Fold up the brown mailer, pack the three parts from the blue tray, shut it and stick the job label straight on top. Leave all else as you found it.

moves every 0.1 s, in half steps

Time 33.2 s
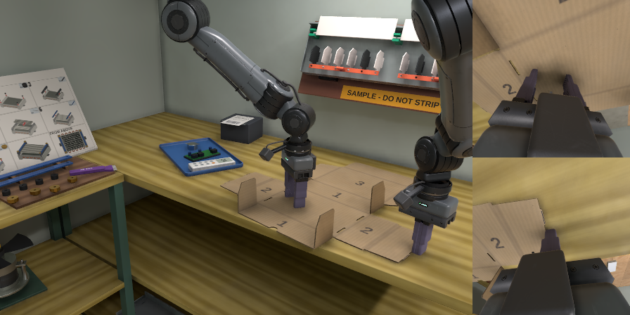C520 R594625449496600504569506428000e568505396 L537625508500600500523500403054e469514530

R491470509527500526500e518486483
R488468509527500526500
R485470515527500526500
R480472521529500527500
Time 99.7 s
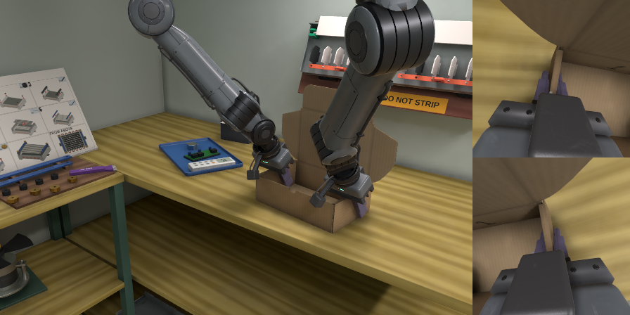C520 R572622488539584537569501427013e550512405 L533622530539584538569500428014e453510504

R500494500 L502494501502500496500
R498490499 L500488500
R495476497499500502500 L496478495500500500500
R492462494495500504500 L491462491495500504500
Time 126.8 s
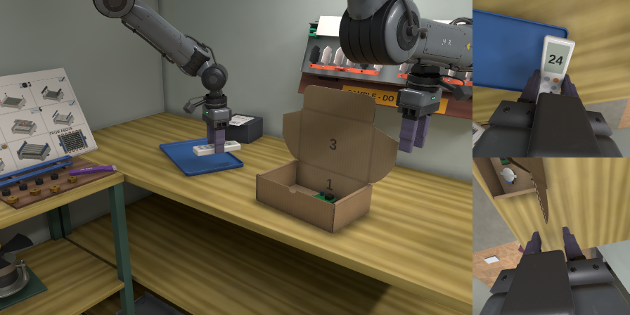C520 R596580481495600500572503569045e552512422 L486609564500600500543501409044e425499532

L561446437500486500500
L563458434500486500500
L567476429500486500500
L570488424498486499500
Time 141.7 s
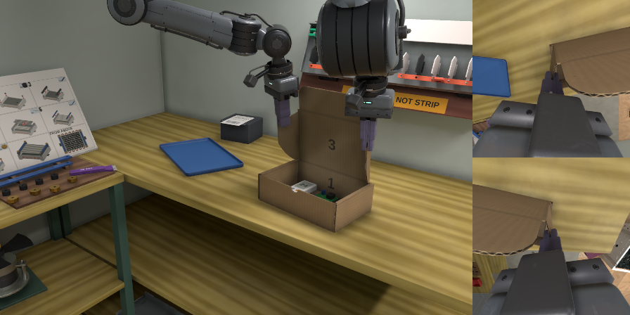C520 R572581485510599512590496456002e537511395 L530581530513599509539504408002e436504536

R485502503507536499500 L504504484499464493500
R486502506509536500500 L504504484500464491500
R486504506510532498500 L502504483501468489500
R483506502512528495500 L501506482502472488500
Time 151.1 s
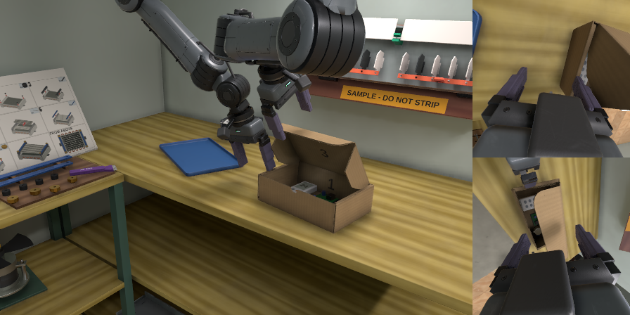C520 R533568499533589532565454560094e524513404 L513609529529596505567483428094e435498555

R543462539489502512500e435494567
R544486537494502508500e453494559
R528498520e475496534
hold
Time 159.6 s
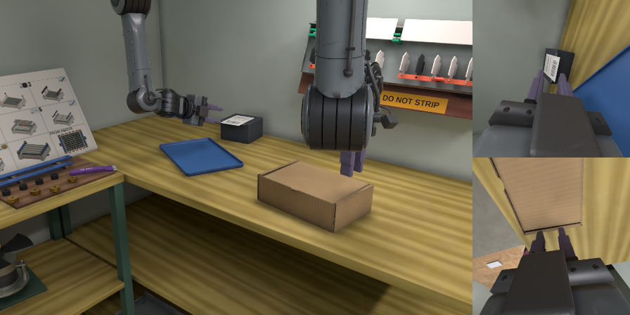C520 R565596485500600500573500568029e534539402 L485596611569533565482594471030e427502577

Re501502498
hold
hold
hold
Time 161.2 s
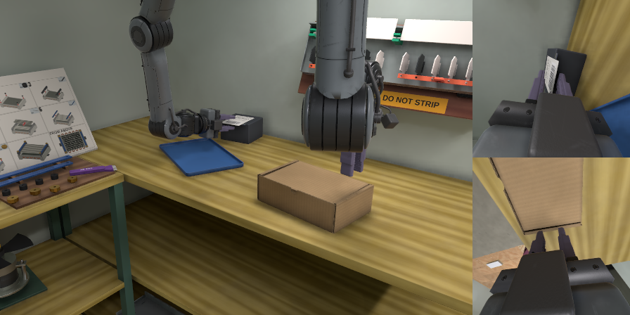C520 R565596485500600500573500568029e534540402 L496606628571516568491599486027e442524563

hold
L500500500
L500500500500500500473
hold
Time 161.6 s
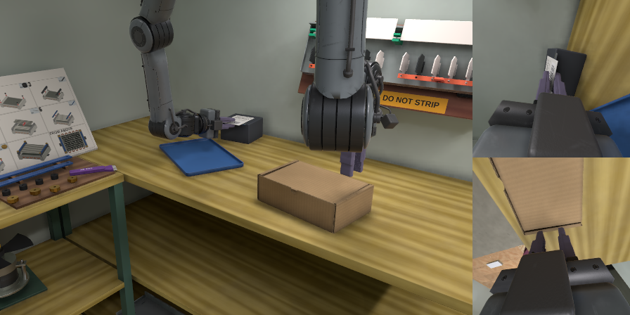C520 R565596485500600500573500568029e534540402 L496606628571516568491599486003e442524563

hold
hold
hold
L497494496
L495486493
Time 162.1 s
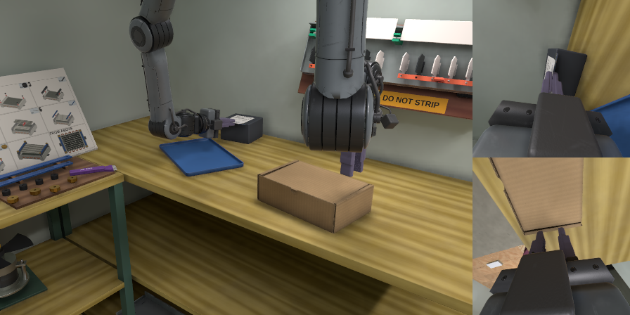C520 R565596485500600500573500568029e534540402 L496606628571516568492599486000e441524563

L491476486
L488468480
L489460474e452458517
L493458462500502500500e447460506
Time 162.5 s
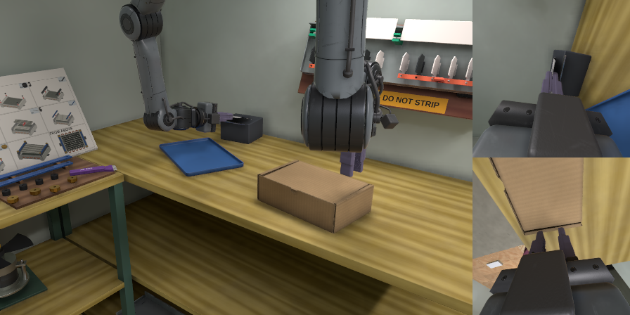C520 R565596485500600500573500568029e534540402 L494599624571516568491599485000e433516568

L507468440500504500500e454474489
L521480423500504500500e463490471
L533492409500506500500e472506460
L539498403501508498500e482514458
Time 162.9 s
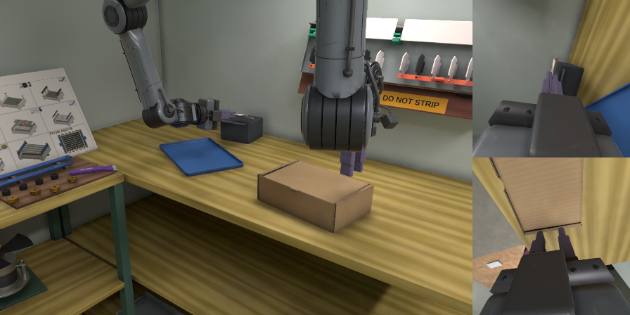C520 R565596485500600500573500568029e534540402 L497594610573517567490598485000e424512563

L539500403501506498500e491518461
L540498401500506500500e492518455
L540500401500506500500e495518454
L539500403500508500500
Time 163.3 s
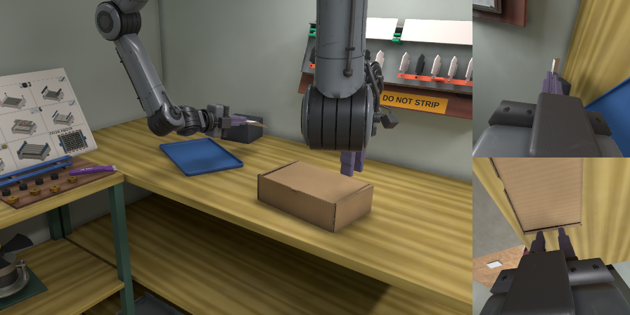C520 R565596485500600500573500568029e534540402 L507594585576517563490598486000e422517553

L540500401500508500500
L540500401501506498500
L540500401501506498500
L540500401500508500500
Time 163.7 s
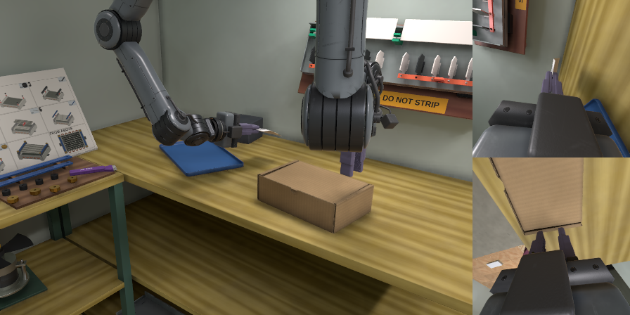C520 R565596485500600500573500568029e534540402 L515594563579516559490599487000e424522544

L539500403500508500500e507520445
L539498403500506500500
L538500400498506499500
L539500403498506499500
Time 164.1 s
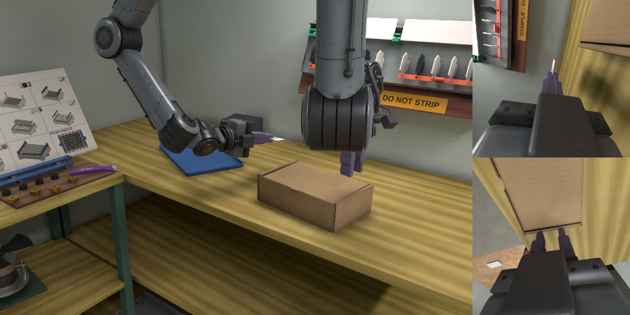C520 R565596485500600500573501568029e534540402 L523593544581516556489599487000e427527531

L539500403500506500500
L540500401500508500500
L540500401500508500500
L539498403500506500500
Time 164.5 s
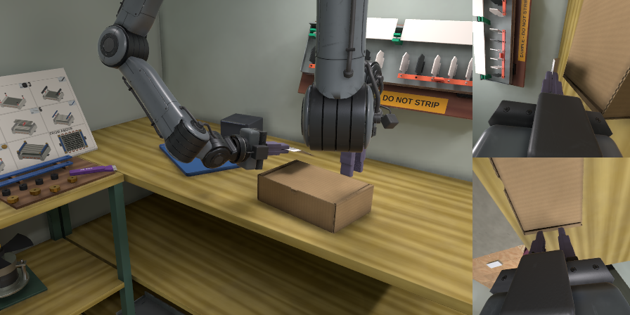C520 R565596485500600500573500568029e534540402 L532593519585516551488599488000e433531519

L538498404500506500500
L537500411500506500500
L529500429
L518500453500504500500
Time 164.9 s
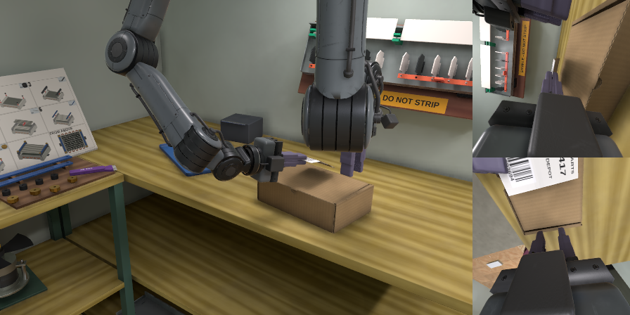C520 R565596485500600500573500568029e534540402 L540593500586516548488599488000e440532506

L507500479
L500500496
hold
hold
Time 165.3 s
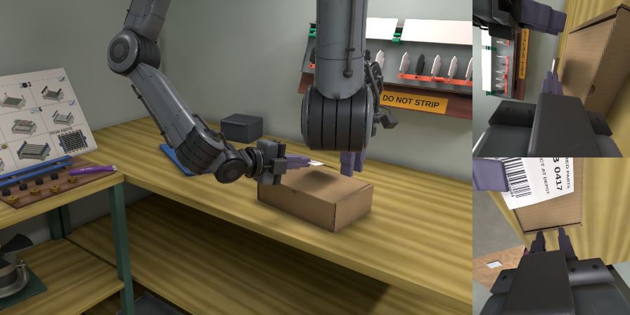C520 R565596485500600500573500568029e534540402 L541593497587516547488599489000e441533505

R496500507 L500506500
R489502517 L500514500499500502500
R483502527 L502522501498500504500
R480504537501498498500 L500530500
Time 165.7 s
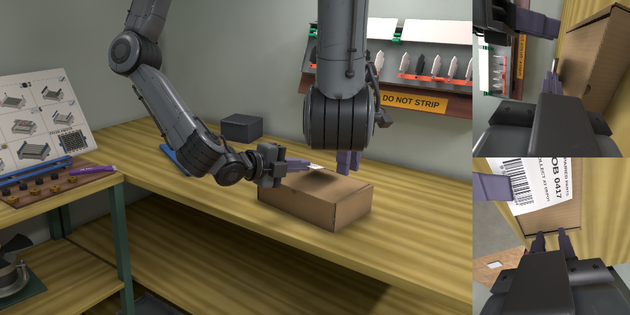C520 R563596488500600500573500568029e535540404 L541596497587518546487598488000e442533504

R476504544 L498530499496500503500
R474504545 L497528496
R475504543 L496522498
R476504540 L496514498499500502500
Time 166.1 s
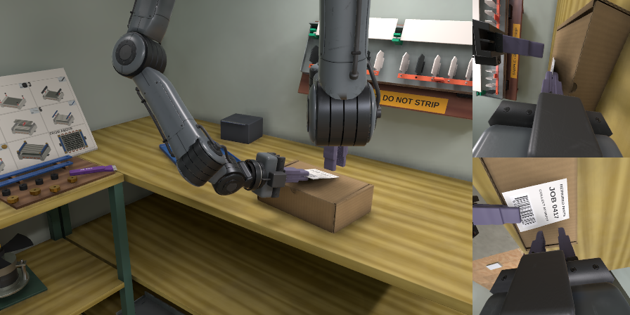C520 R557597498500600500573500569029e537541412 L541602496587519546486598486000e445533501

R481502531 L498508499
R489502521 L498504499499500502510
R495502509 L501500498500500500509
hold
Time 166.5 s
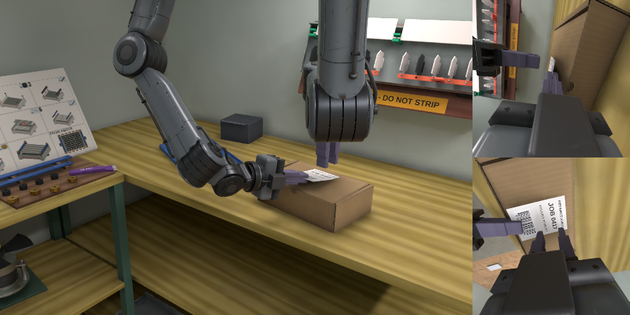C520 R555598503500600500573500569029e538541416 L540603496586520546485598486000e446533501

hold
hold
hold
R497502501
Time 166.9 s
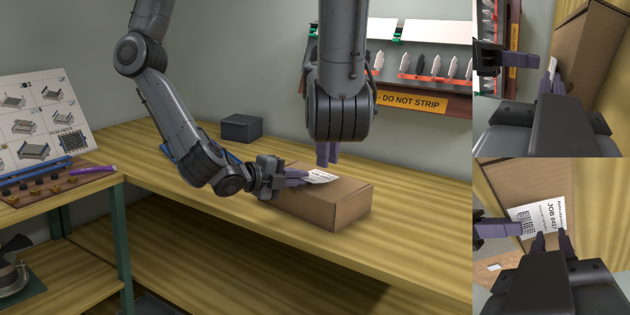C520 R555597503500600500573500569029e538541416 L540603496586520546485598486008e446533501

R493512505
R489526512
R488536514
R489540512
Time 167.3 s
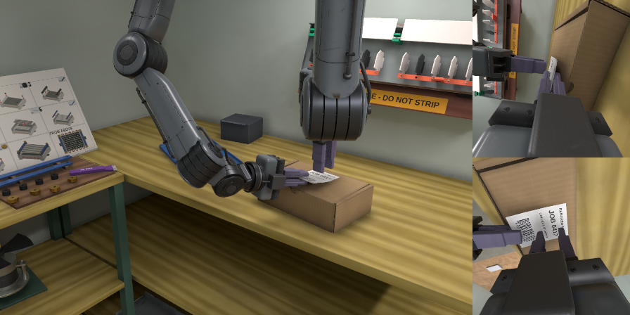C520 R553603505500600500573500569029e535541418 L540603496586520546485598486008e446533501

R492536507 L498500499
R497528501 L496500495
R500518500 L485498485
L474494477500500500508
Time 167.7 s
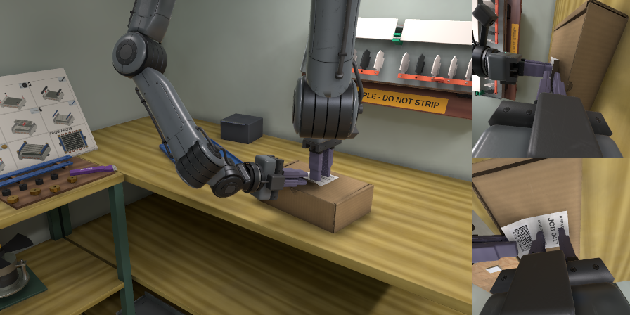C520 R551608506500600500573500569030e533541420 L540603495586520546485598486008e445533500

R501508498 L466490475
R499500497 L460486476500500500518
R495488493 L455480483
R487478486501498498500 L449476484500500500511e454478496
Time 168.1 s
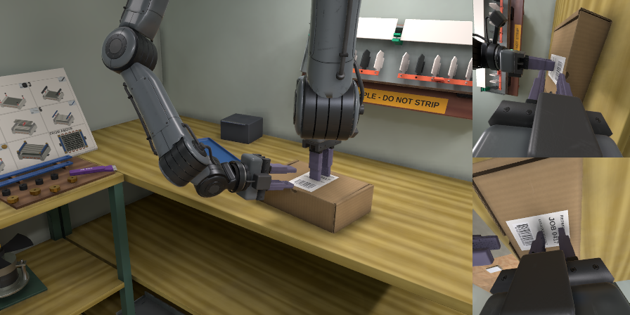C520 R551607506500600500573500569029e534541419 L532600490586520546485598486026e440530498

R475482475502498496500 L447474485e454474496
R468494467504500497500 L446474487500500500510e457472495
R475510475 L449472486e459472496
R486522488501500498500 L448474488500500500504e459472492
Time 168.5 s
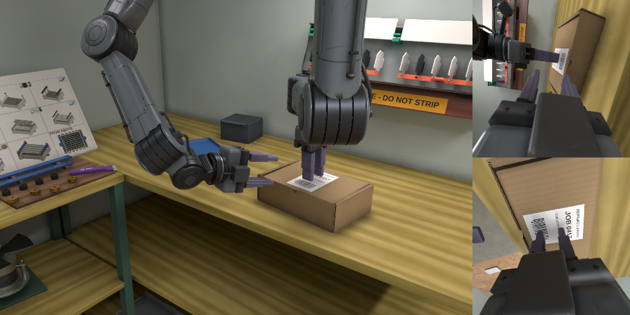C520 R546605500502600502572497569029e534541411 L520594487586521546484598486046e429524497

R495522497 L453476491
R499518497 L462480491
R500504500 L477488492
R500496500
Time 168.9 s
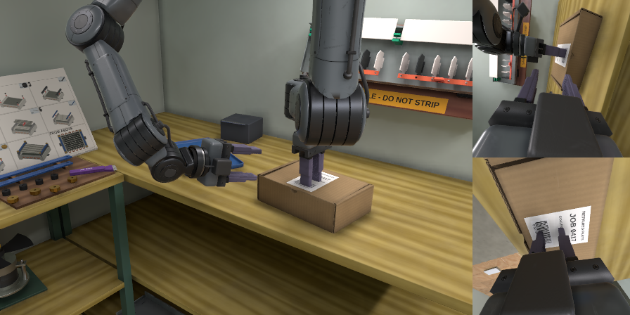C520 R545608500503600502572497569029e533541411 L510590485586521546484598486050e423519496

R500484500
R500476500
R500484500 L500500500
hold
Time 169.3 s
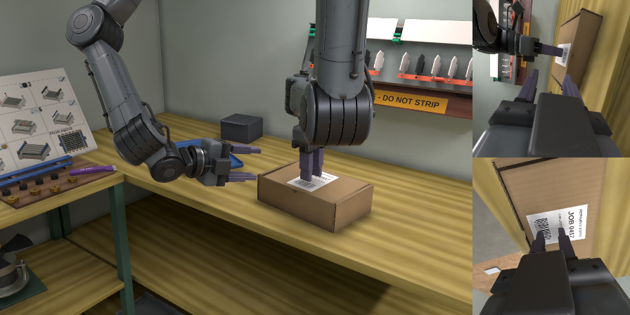C520 R545604500503600502572496569029e535541410 L510589485586520546484598486050e423519496

hold
R503490499500500500505 L500500500500500500540
R507478495500500500527 L500500500500500500540
R526468482 L500500500500500500540
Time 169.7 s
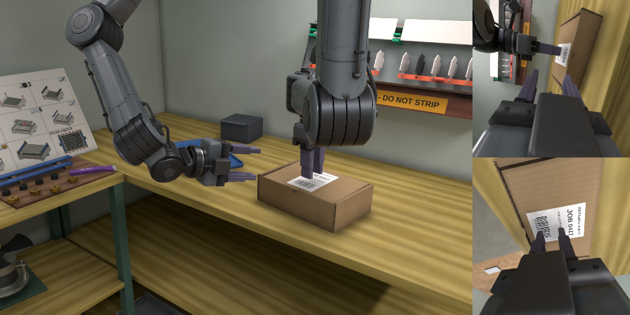C520 R545602499503600502572496569029e537541410 L510589485586520546484598486051e423519496

R546464466500500500540 L500500500500500500540
R567466452500500500540 L501500498500500500528
R579470442500500500540
R582472440500500500539e489496465
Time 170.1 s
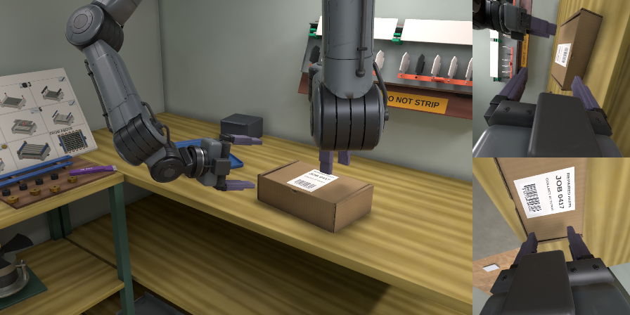C520 R559594489503600503572496569069e537539401 L510589485586520546484598486093e423519496

R579472442
R562478456
R540486472
R518494487 L499500502
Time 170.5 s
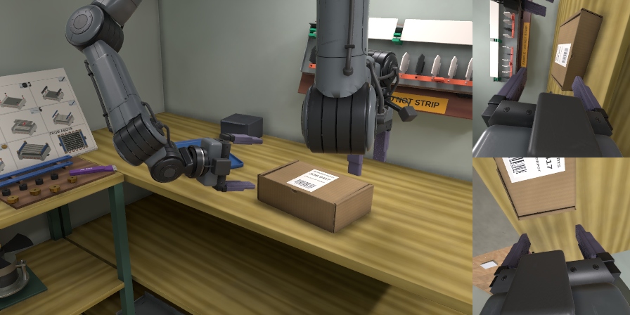C520 R573590479503600503572496569094e534539397 L510589484586520546484598486094e423519496

R506498497
hold
hold
hold
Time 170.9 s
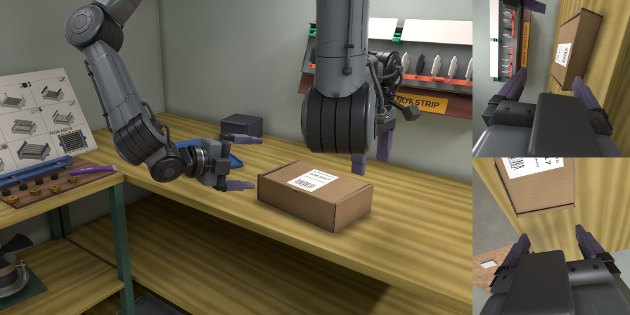C520 R573589479503600503572496569094e534539397 L510589485586520546484598486094e423519497

hold
hold
hold
hold
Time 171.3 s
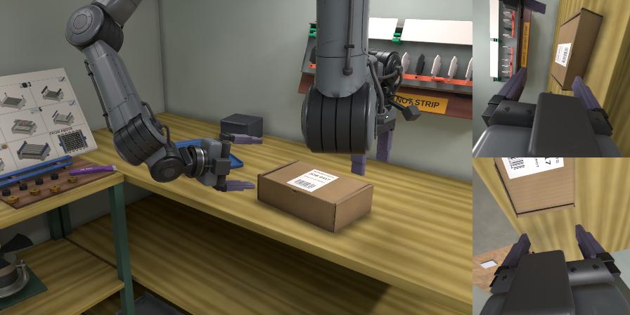C520 R573589479503600503572496569094e534539397 L510589485586520546484598486094e423519497

hold
hold
hold
hold
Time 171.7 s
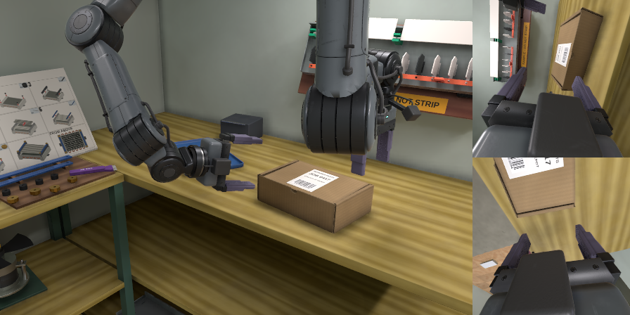C520 R573589479503600503572496569094e534539397 L510589485586520546484598486094e423519497

done
